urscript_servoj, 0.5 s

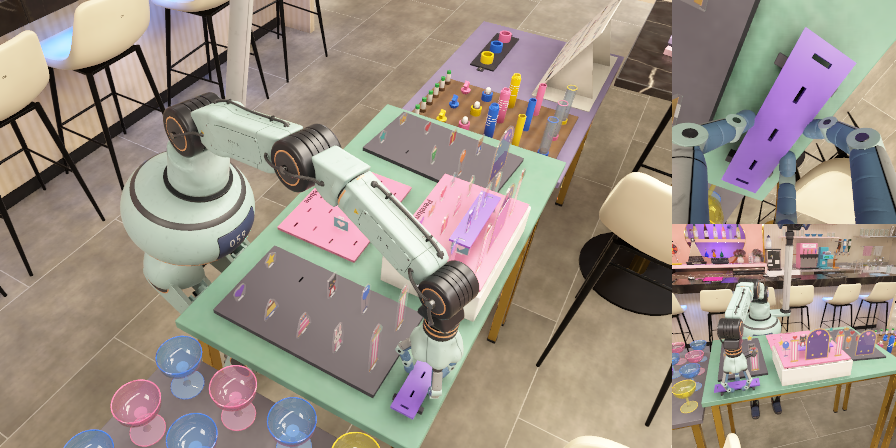R joints 17 57 40 3 72 -16, 635 -197 22, 0 -1 -100, 100 -1 0, 46, tips 0 -39 146, 21 17 144, -21 17 144. Torso joints 190. Base. Camera 786 -832 1019, -35 63 -69, 87 50 1
servoj([0.2891, 0.9994, 0.7045, 0.0476, 1.2595, -0.2846])
rq_move(172)
set_thumb([0.000, -0.039, 0.146])
set_index([0.021, 0.017, 0.144])
set_middle([-0.021, 0.017, 0.144])
set_torso([0.190])
set_base([0.000, 0.000, 0.0000])

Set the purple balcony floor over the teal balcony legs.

servoj([0.2902, 0.8672, 0.7514, 0.0467, 1.3439, -0.2815])
rq_move(199)
set_thumb([0.000, -0.018, 0.140])
set_index([0.016, 0.000, 0.140])
set_middle([-0.017, 0.001, 0.140])
